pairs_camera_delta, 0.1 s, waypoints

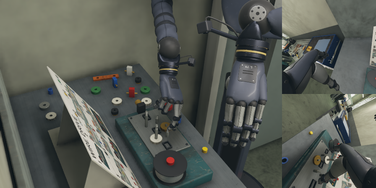R 76 73 1119, -37 82 43, 43 56 -71, 96, tips 17 -12 123, 22 104 125, 6 101 126, -10 40 66, -21 39 59. L 192 58 734, 0 78 62, 26 -60 76, 96, tips 15 12 123, 21 -106 124, 4 -106 125, -13 -107 122, -28 -104 102. Camera 1739, 0 -78 -62

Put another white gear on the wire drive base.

R: thumb thumb_x=+0 thumb_y=+1 thumb_z=+0 index index_x=+2 index_y=+2 index_z=+0 middle middle_x=+0 middle_y=+5 middle_z=+0 ring ring_x=+0 ring_y=+0 ring_z=-1 little little_x=+0 little_y=+0 little_z=+1 | L: position x=+0 y=+0 z=+0 rotation rx=+0.0 ry=-0.4 rz=-0.3
